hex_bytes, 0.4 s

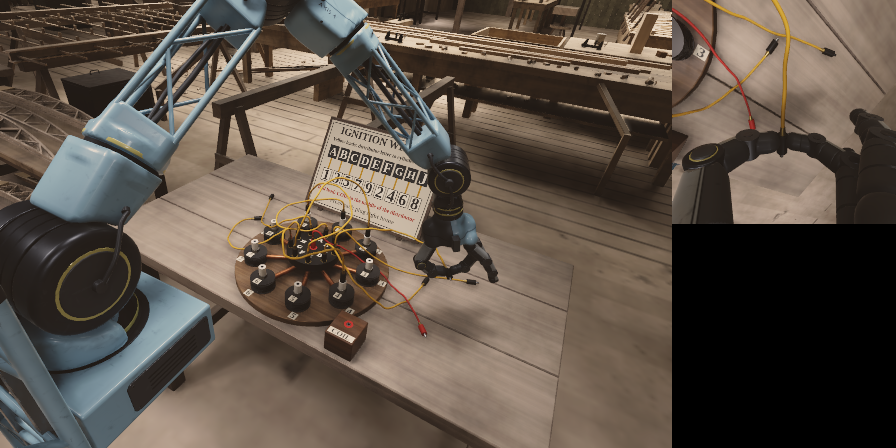R 306 607 707, 23 97 3, 97 -23 4, 5, tips 0 -17 156, 30 95 176, 0 12 159, -30 94 176. Base. Camera 1621, 3 56 83, 100 -6 0

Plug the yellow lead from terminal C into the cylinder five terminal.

85E6AB5856868B1D78FFF800800800800800800800800800800800800800800800
